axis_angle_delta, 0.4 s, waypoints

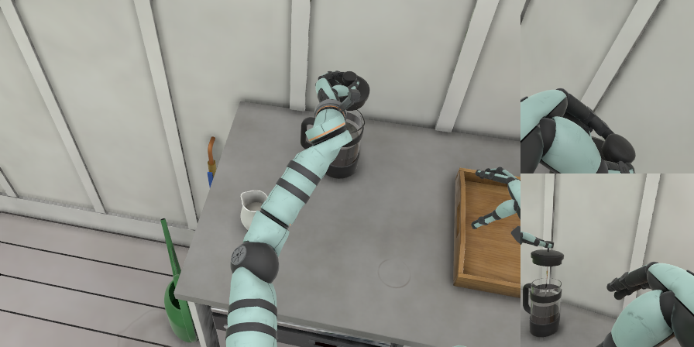R 547 -85 302, 25 67 -70, 95 -2 31, 81, tips 13 -10 103, 18 89 104, 3 90 105. L 817 194 305, 82 -53 -23, -54 -84 0, 16, tips 12 -18 105, 12 -56 105, 6 -37 55. Camera -116 155 1160, 59 16 -79, 22 -97 -3

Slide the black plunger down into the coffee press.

right position: 0.0 0.0 0.0; thumb: 0.0 0.0 0.0; index: 0.0 0.0 0.0
left position: 0.0 0.0 -5.4; rotation: -0.23 0.04 -0.97 0.1; gripper: 0.1; thumb: 0.1 -0.8 -0.2; index: 0.1 0.7 -0.1; middle: 0.0 -0.1 -0.1
